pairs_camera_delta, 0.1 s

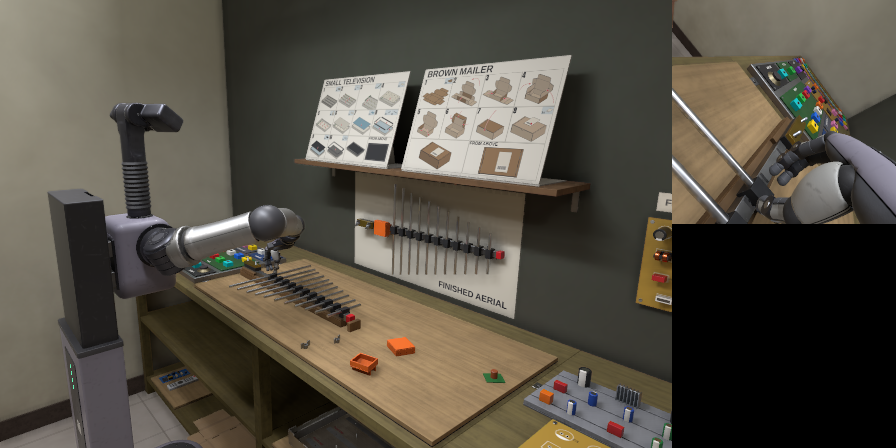R -213 151 1557, -5 96 29, -64 -25 72, 20, tips 13 23 105, 20 56 106, 6 56 106, -9 35 49. Base. Camera 572, 0 -98 -22

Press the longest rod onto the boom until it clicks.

position x=-7 y=-4 z=+11 rotation rx=+0.9 ry=-0.3 rz=+1.0 grip=+1 thumb thumb_x=+0 thumb_y=+0 thumb_z=+0 index index_x=+0 index_y=+0 index_z=+0 middle middle_x=+0 middle_y=+0 middle_z=+0 ring ring_x=+0 ring_y=-1 ring_z=+5 | base forward=+0 left=+0 turn_left=+0.0
